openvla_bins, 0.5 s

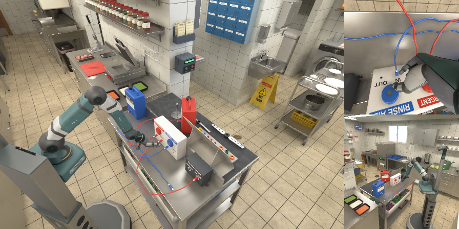R -96 221 1317, 96 21 20, -27 35 90, 18, tips 15 24 124, 16 70 126, 6 44 74. Base. Camera 1138, 1 -77 -64

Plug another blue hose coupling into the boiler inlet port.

130 148 97 172 167 175 47 128 128 128 128 128 128 128 128 128 128 128 128
